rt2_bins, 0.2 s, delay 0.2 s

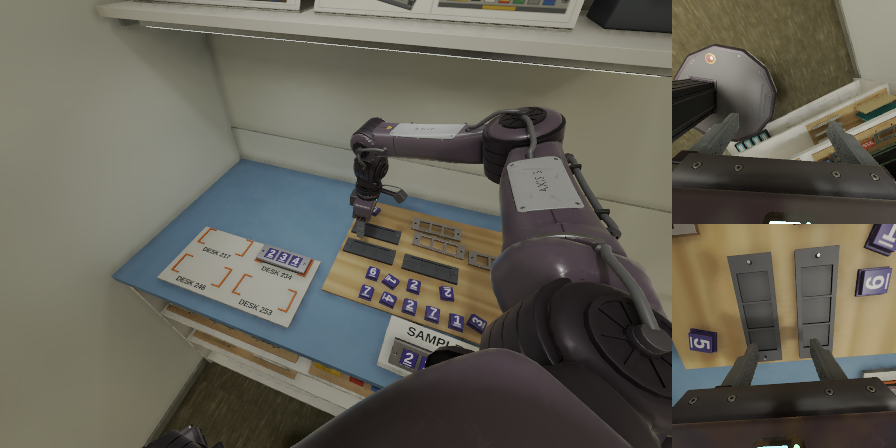R 527 -429 63, 0 1 -100, -57 82 1, 63. L 240 121 30, 7 10 -99, 99 7 7, 110. Base. Head -34 46. Camera 120 -48 643, 57 -39 -72, -57 -82 0

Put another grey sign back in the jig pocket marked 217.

0 126 121 127 128 128 128 109 128 128 128 128 128 128 0 128 128 128 128 128
